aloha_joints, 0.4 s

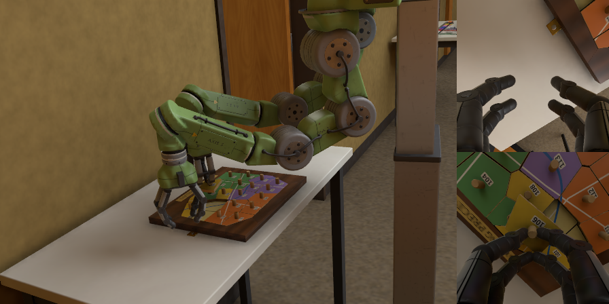R joints -39 22 37 53 120 147 26, 486 131 82, -1 -2 -100, -70 72 -1, 7, tips 18 -12 147, 18 12 148, -18 5 146, -18 -6 146. L joints 32 -16 73 62 105 165 112, 421 408 104, 1 -1 -100, -77 -64 0, 46, tips 18 31 147, 18 -31 146, -18 -31 146, -18 30 146. Torso joints 702. Base. Camera -129 1424 657, 35 -88 -32, -93 -34 -10
[0.562, -0.287, 1.269, 1.086, 1.838, 2.885, 1.958, 0.36, 0.018, 0.031, 0.147, 0.018, -0.031, 0.146, -0.018, -0.031, 0.146, -0.018, 0.030, 0.146, -0.686, 0.389, 0.638, 0.918, 2.096, 2.564, 0.449, 0.06, 0.018, -0.012, 0.147, 0.018, 0.012, 0.148, -0.018, 0.005, 0.146, -0.018, -0.006, 0.146, 0.702, 0.000, 0.000, 0.000]

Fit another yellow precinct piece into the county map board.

[0.805, -0.383, 1.462, 0.915, 2.051, 2.639, 2.186, 0.36, 0.018, 0.031, 0.146, 0.018, -0.031, 0.147, -0.018, -0.031, 0.146, -0.018, 0.030, 0.146, -0.822, 0.718, 0.291, 0.807, 2.306, 2.294, 1.031, 0.00, 0.018, -0.003, 0.144, 0.018, -0.002, 0.143, -0.018, -0.003, 0.142, -0.018, 0.002, 0.142, 0.703, 0.000, 0.000, 0.000]
